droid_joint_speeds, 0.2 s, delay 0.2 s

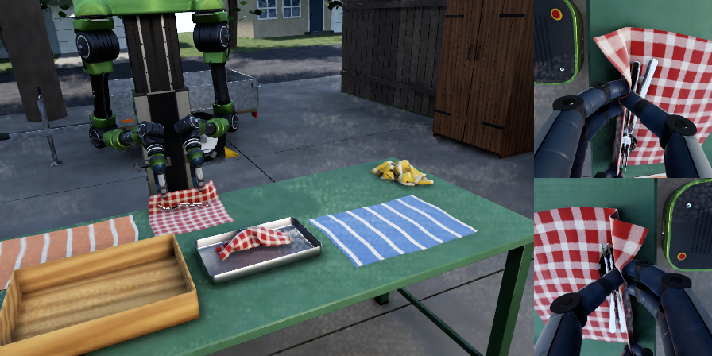R joints -30 -19 126 -24 -65 -148, 398 -94 63, 14 1 -99, -99 0 -14, 0, tips 0 -6 146, 12 4 148, -12 4 148. L joints -40 -15 122 -32 -71 -138, 395 43 62, 14 0 -99, 99 3 14, 0, tips 0 6 146, 12 -4 147, -12 -4 148. Torso joints 638. Base. Camera 1804 -194 673, -87 31 -39, 36 93 -5

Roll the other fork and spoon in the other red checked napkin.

[0.22, 0.46, -0.34, 0.32, -0.58, -0.27, 1.00, 0.000, 0.000, 0.000, 0.000, 0.000, 0.000, 0.000, 0.000, 0.000, 0.29, 0.40, -0.31, 0.45, -0.46, -0.33, 1.00, 0.000, 0.000, 0.000, 0.000, 0.000, 0.000, 0.000, 0.000, 0.000, 0.000, 0.000, 0.000, 0.00]
